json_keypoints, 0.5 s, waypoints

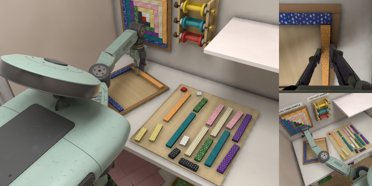R 856 256 41, 0 0 -100, 95 -31 0, 24. Base. Camera -198 -526 939, 62 47 -63, 56 -82 -6
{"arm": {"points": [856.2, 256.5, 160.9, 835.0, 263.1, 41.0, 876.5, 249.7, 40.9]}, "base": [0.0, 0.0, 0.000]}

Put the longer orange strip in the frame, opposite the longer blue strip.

{"arm": {"points": [860.3, 254.7, 154.6, 843.8, 259.9, 34.7, 875.9, 249.4, 34.6]}}
